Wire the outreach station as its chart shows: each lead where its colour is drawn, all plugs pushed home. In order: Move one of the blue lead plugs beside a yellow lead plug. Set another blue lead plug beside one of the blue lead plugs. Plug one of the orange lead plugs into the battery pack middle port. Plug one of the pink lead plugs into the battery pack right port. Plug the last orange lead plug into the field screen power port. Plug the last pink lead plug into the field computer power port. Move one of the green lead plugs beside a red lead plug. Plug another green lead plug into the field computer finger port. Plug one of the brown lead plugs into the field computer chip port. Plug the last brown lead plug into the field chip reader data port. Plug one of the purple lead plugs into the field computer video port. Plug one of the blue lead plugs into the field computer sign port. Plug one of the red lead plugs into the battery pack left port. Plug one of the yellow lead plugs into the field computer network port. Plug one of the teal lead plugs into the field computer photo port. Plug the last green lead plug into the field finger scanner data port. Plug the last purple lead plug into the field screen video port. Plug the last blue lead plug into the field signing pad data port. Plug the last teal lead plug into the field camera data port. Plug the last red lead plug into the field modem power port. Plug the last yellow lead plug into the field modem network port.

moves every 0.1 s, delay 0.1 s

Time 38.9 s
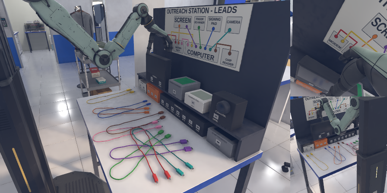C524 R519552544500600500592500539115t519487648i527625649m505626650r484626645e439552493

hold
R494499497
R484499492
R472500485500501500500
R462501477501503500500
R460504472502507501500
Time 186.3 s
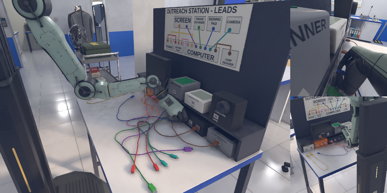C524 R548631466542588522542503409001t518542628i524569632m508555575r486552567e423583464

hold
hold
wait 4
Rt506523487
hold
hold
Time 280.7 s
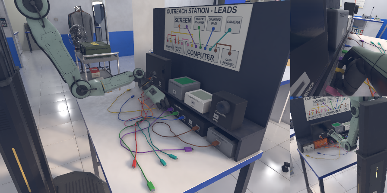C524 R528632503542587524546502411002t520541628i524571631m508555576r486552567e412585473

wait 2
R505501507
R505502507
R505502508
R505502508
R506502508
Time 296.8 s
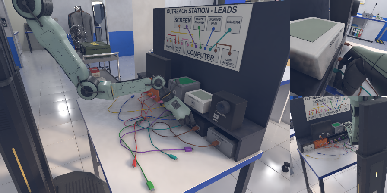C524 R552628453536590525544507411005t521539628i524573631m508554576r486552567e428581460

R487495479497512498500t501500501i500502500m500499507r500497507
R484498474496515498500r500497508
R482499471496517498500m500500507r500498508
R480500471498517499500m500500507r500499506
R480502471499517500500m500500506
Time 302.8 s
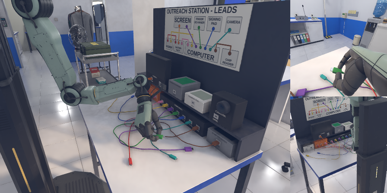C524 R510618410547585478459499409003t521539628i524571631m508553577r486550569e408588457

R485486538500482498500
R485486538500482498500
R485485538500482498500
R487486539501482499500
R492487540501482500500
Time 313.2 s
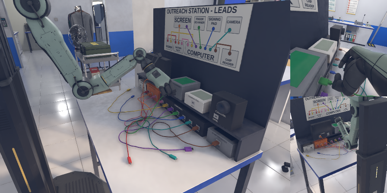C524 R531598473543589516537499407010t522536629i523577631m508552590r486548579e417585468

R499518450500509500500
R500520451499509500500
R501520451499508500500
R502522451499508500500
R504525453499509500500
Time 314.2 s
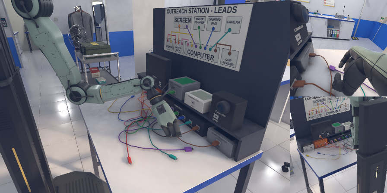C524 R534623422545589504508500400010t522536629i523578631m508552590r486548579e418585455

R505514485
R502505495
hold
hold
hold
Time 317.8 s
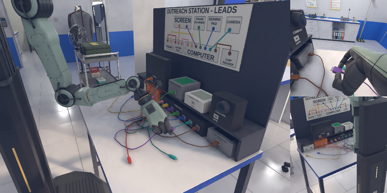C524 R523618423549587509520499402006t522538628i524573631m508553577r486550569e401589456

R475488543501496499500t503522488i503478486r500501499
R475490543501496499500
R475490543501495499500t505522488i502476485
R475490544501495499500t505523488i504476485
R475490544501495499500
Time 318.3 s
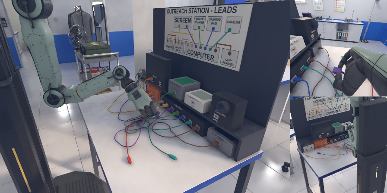C524 R508611446551585514528499404006t521538628i524573631m508554576r486552567e386590458

R476490544501496499500
R478490545501496500500
R482491547501495501500
R485493548501496502500
R488493550500496502500
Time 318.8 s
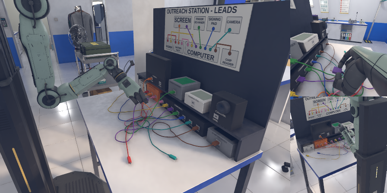C524 R496605471551584518535499406006t521539628i525573631m508554576r486552567e380590455

R491493551500496502500
R494494551500497503500
R498495551500497503500
R510498550499497503500
R523501547498497503500
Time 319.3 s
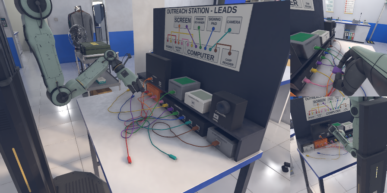C524 R491601499547586519539499408006t521539628i525573631m508554576r486552567e390590462

R533504540498498503500
R537504533498499503500
R533502524
R524500515499499500500
R513500507500499500500
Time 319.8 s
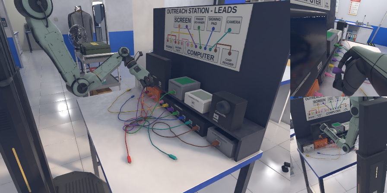C524 R507603519542589516542497409006t521539628i525573631m508554576r486552567e409585480

hold
R500500500t505522489i503478487
Rt505518491i503482489m500501499r500501499
R501500500t504513494i501485492m500501498r500501498
R505499502500501499500t503510495i499488493r500501499
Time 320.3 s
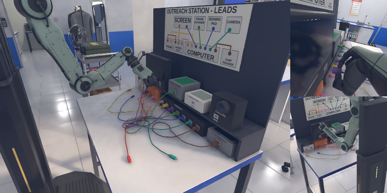C524 R511603521542589517542497409006t522539628i527573632m508554576r486552567e411584482

R508498504501501498500t503510496
R509498505i502489494m500499501r500500501
R508499504500500499500
R506500503
R504500502
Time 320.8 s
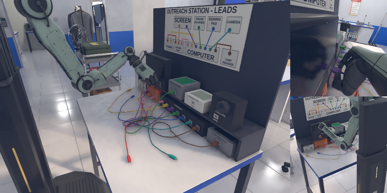C524 R515602522544588517541497409007t524538629i524572631m508554575r486553567e413583484

R503499502t502513495i502488494r500499500
R504500503t503515493i503486492
Rt503517492i503483491m500500501
Rt504520491i504481489
Rt504522489i504479487
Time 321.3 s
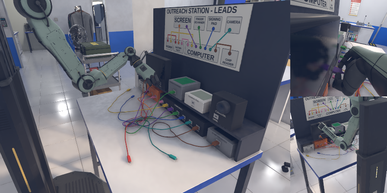C524 R515603522544588517541496409006t522538628i524573631m508554575r486552567e414582484

Rt505524488i505477486
hold
R503499503
hold
hold
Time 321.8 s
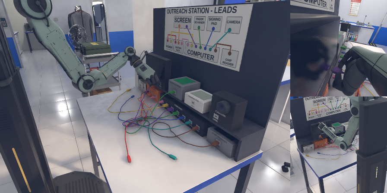C524 R516603523544588517541496409006t522538628i524573631m508554576r486552567e414582484

hold
hold
hold
hold
hold
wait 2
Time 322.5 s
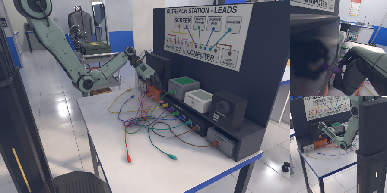C524 R516602523544588517541496409005t522539628i524572631m508554576r486552567e414582484

hold
hold
hold
hold
hold
hold
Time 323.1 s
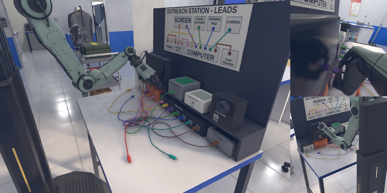C524 R516602523544588517541496409005t522539628i524573631m508554576r486552567e414582484

R499500501
R497500500
hold
R499500499t503519491i504480488m500500499
R499500499t502515493i503484491m500501498r500501499
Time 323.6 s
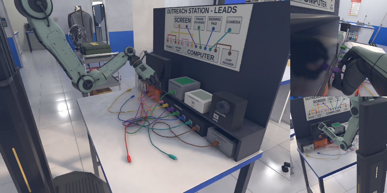C524 R515602523544588517542496409005t524539628i524572631m508554576r486552567e414583484

Rt502510496i502488494
hold
Rt501510496m500499501r500500501
hold
hold
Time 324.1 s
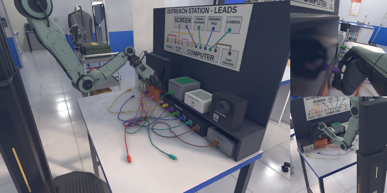C524 R515603522544588517542496409006t524538628i524572631m508554575r486552566e413583484

hold
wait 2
R500500500500497500500
R500500500500495500500
R500500499500496500500
R501500500
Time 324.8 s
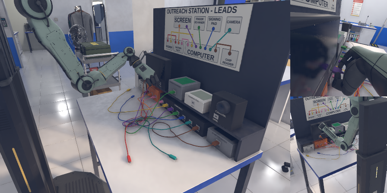C524 R515603523543588518545496411006t524538628i524572631m508554575r486552567e413583483

R503501502
R503500502
R503500501
R503499501t501512495i502487493r500499500
R502499502t502515494i503485492
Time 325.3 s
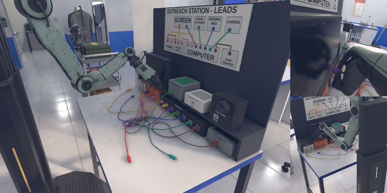C524 R516603523543588519546496411006t523538629i524572631m508554575r486552567e413583483

Rt502517492i503483490
Rt503519491i504481489
R501500501t503521489i505479487
Rt503524487i505477485
R502500501
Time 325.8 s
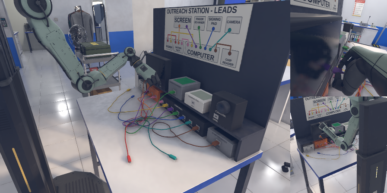C524 R516603523543588519546496411006t523538629i524573631m508554575r486552567e413583483

hold
R503500503
R503499504
R504499504
R504499505
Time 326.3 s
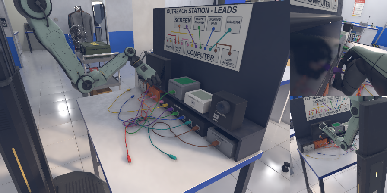C524 R516603523543588519546496411006t522538628i524573631m508554575r486552567e414583483

R504499506
R505499506
R505499506
R505499507
R505499507
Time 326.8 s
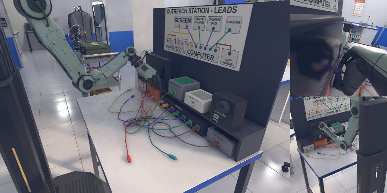C524 R517602523543588519546497411006t522539628i524573631m508554575r486552567e414582484

R505499506
R506499506
R506500506
R507499506
R506499506
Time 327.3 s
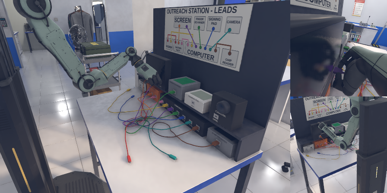C524 R518603524543588519546496411006t521538628i524573631m508554575r486552567e415582485

R503499504
R501500501
R500500501
hold
hold
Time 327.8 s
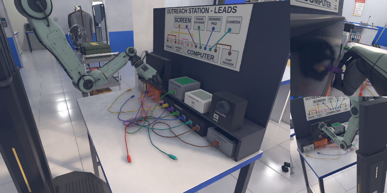C524 R518603524543588519546496411006t522538628i524573631m508554575r486552567e415582484

Rt502512495i502487494
Rt499500500i500499500
Rt500499500i500501500
Rt500499500
Rt500499500i500501500
Rt500499500
Rt500495500i499504499
Rt500496500
Rt501498500
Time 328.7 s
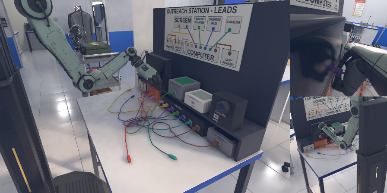C524 R518603524543588519546497411011t521535629i524576632m508554575r486552567e415582484

Rt501501500i500502500m500499506r500498505
R500500500i500501500m500499507r500497508
Ri500500499m500501508r500497508
R498496499m500500507r500499507
R494488498i500499500m500500506r500500505
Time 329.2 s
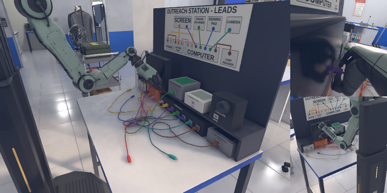C524 R518603524543588519546496411013t522534629i523579631m508553582r486548574e415582484

R486483496500498500500m500499505
R477483495500496500500
R467487495500494501500
R459491498500492501500
R457498506500490501500
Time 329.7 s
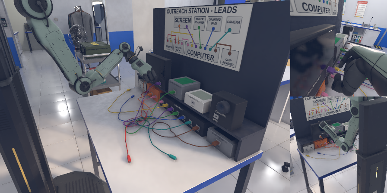C524 R507595523542588522552497414012t522534629i523579631m508553589r486548579e409585480

R460507517500489501500
R463514526501490501500
R467518531501490501500
R471522532500490501500
R473526530500490501500
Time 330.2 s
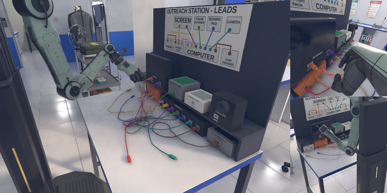C524 R487598531537588529565498424012t522534629i523579631m508553589r486548579e397588473

R476532527501489501500
R480538522501489502500
R485543518500490502500
R489545515501490501500
R491540511501491501500
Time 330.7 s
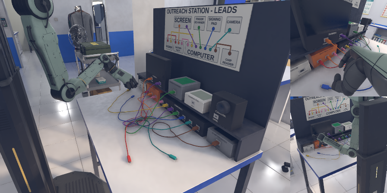C524 R473618547528589535580499440012t522534629i523579631m508553589r486548579e391589469

R494530508501494501500
R496518505501497500500
R498508501500498500500
hold
hold
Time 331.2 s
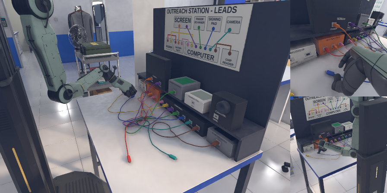C524 R470632552524589539586499448012t522534629i523579631m508553589r486548579e389590465

hold
R504503506i500499500
R508508512500499500500t500503499i500496499m500500499r500500499
R508513514500498500500t500501500i500498500m500500501r500500501
R507517512t500502499i500498499m499500500r500500501
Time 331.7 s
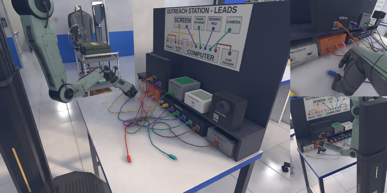C524 R471633553523589539586500449012t522534629i523578631m508553589r486548579e391590468

R504516507501499500500t500506498i501495498m500500497r500500498
R501513503t500499500i500499500m500500501r501500500
R500507500t500499501i500502501m500500501r500500501
Rr500500501
hold
